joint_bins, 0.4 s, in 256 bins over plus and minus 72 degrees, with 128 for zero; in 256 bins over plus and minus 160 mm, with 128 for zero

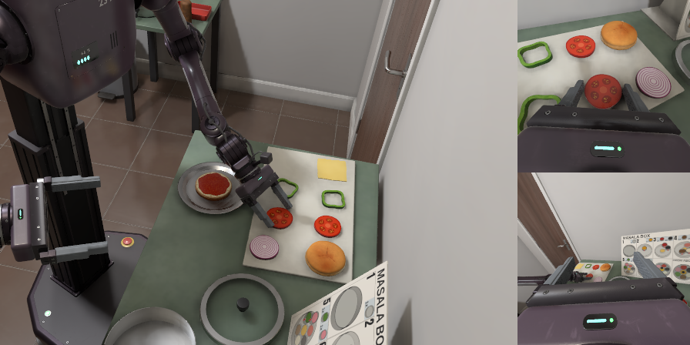R joints -25 37 49 124 -64 31 -120, 425 -293 413, 63 77 -7, 75 -63 -20, 110. L joints -8 32 -34 96 16 -28 -147, 511 200 28, 80 -5 -60, -6 -100 0, 74. Torso joints 837. Base. Camera 893 -634 1053, -34 63 -70, 83 55 9

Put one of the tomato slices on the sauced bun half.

128 128 128 128 128 128 128 255 129 128 128 127 128 128 128 153 128 128 128 128
